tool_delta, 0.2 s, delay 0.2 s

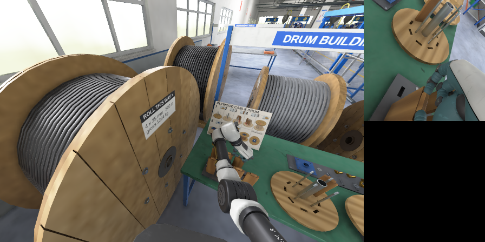R 344 619 414, 0 100 0, 89 0 -46, 14, tips 18 26 107, 19 66 108, 6 44 65, -10 41 58, -22 41 52. Base. Head 12 39. Camera 1564, 0 63 78, 100 0 0

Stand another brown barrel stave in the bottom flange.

R500500482500500500486t501515493i502484492m500501498r500501499l500501499
